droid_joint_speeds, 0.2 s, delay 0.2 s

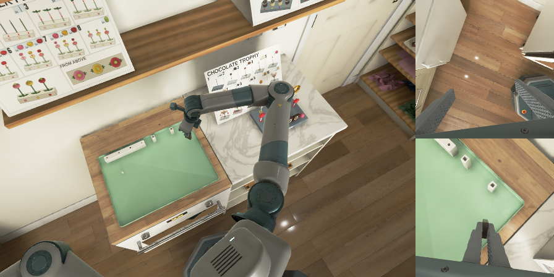R joints 84 76 -86 119 -98 80 -140, 524 -433 974, 19 4 -98, 7 -100 -3, 11. L joints 99 -7 90 91 81 91 95, 560 554 1071, 0 0 -100, 0 -100 0, 128. Torso joints 734. Base. Camera 119 8 2063, 25 -38 -89, -85 -52 -2

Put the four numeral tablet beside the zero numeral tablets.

[-0.04, 0.32, 0.04, 0.20, -0.06, 0.01, 0.62, 0.94, 0.00, 0.00, 0.00, -0.01, 0.00, 0.00, 0.00, 0.00, 0.000, 0.000, 0.000, 0.00]
